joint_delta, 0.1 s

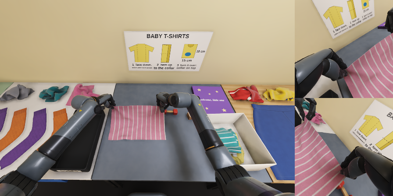R joints 17 12 -8 81 -151 53 161, 620 -77 118, 11 8 -99, 89 43 14, 0, tips 14 41 123, 24 48 124, 6 52 126, -13 48 121. L joints 12 36 -24 93 43 -43 15, 615 217 114, 7 -29 -96, -97 21 -13, 0, tips 14 -41 123, 24 -49 124, 6 -49 125, -13 -48 121. Torso joints 776. Base. Head 0 49. Camera 128 0 748, 66 0 -75, 0 -100 0

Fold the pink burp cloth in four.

R517496504464506483487501t508533483i498480490m500487493r500500500 L520490493466504512490500t507467483i498520490m500511494r499500500 B500500500 E500500
